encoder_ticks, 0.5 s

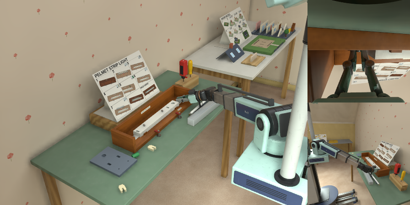R joints 39 71 115 127 78 -48 79, 774 -380 46, 91 19 -36, -23 97 -8, 10. Torso joints 661. Base. Camera -223 1178 1107, 53 -68 -50, -81 -59 -5
2495,2861,115,127,2937,1506,2946,10,661,0,0,2048

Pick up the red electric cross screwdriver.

2495,2870,114,126,2921,1505,2960,25,661,0,0,2048
